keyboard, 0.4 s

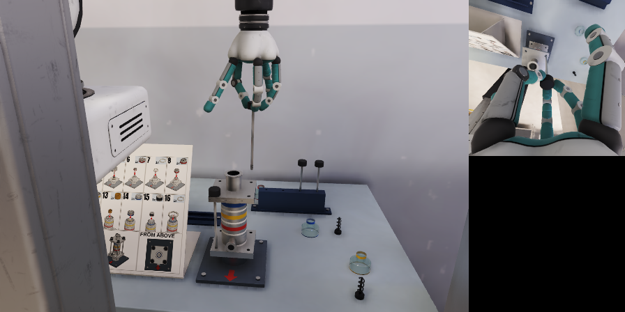R 39 149 751, 0 100 1, 69 1 -73, 19, tips 0 -17 145, 89 -29 145, 10 14 146, -10 14 145, -98 -32 141. Base. Camera 520, 0 34 94, 100 1 0

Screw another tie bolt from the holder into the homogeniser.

> a4 f15 s8 e5 x14 thumb 0 -3 1 middle 2 2 1 ring -1 1 1 little 1 0 0
